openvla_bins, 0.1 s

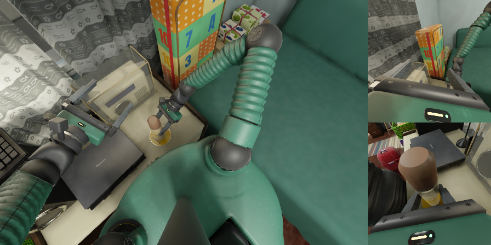R -130 29 805, -55 67 50, -63 -72 28, 53. L -220 -80 494, 32 -73 60, 81 54 22, 110. Camera 879, 0 -36 -93

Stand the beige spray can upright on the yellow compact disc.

128 129 130 128 128 128 99 128 128 128 128 128 128 255
